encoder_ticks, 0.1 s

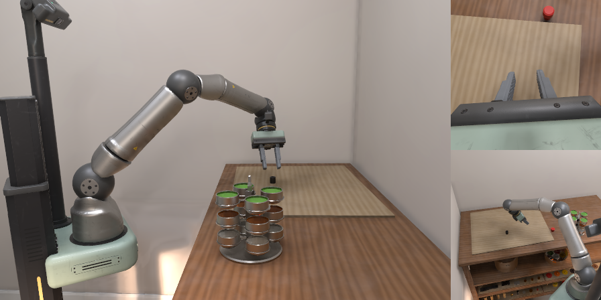R joints 19 41 36 76 -51 94 -48, 598 -93 113, -20 -54 -82, -94 35 1, 37. Torso joints 388. Base. Camera -73 -1094 406, 44 88 -19, 89 -45 -3
2269,2517,2463,2915,1467,3116,1506,37,388,0,0,2048

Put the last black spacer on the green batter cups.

2200,2559,2462,2861,1436,3116,1485,37,388,0,0,2048
